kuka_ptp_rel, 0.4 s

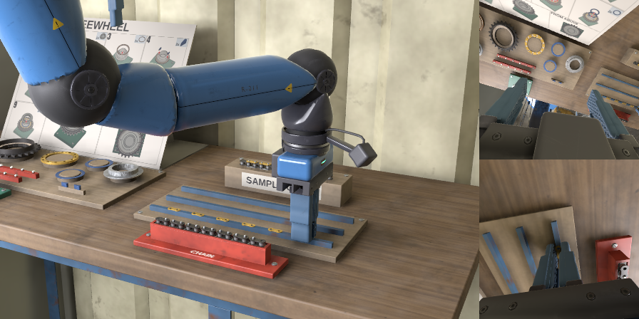R joints 40 15 77 0 -91 -121, 423 -504 27, 0 0 -100, -99 16 0, 9. L joints -28 50 65 0 -115 28, 616 -67 294, 0 0 -100, 0 -100 0, 94. Torso joints 806. Base. Camera -433 -676 420, 91 29 -31, 30 -95 0

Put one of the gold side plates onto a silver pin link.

R: PTP_REL {A1 0.06, A2 -5.21, A3 11.58, A4 0.00, A5 -6.29, A6 -0.06}
R: GRIP(6.9)
L: PTP_REL {A1 0.03, A2 -0.27, A3 0.67, A4 0.02, A5 -0.33, A6 -0.02}
